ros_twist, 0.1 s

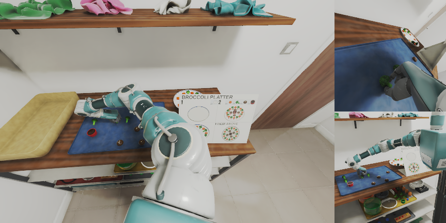R 530 -450 19, 1 0 -100, -74 -67 0, 6, tips 15 32 125, 16 63 125, 6 43 74, -10 40 66, -22 39 59. Base. Head -76 48. Camera 73 -81 641, 16 -65 -75, -97 -24 0

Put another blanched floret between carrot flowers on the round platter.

twist: {linear: {x: 0.000, y: 0.000, z: 0.000}, angular: {x: 0.00, y: 0.00, z: 0.00}}
gripper: {position: 0.000}
thumb: {thumb_x: 0.000, thumb_y: 0.000, thumb_z: 0.000}
index: {index_x: 0.005, index_y: -0.016, index_z: 0.000}
middle: {middle_x: 0.000, middle_y: 0.000, middle_z: 0.000}
ring: {ring_x: 0.000, ring_y: 0.000, ring_z: 0.000}
little: {little_x: 0.000, little_y: 0.000, little_z: 0.000}
cmd_vel: {linear: {x: 0.000, y: 0.000}, angular: {z: 0.00}}
head: {pan: 0.00, tilt: 0.00}
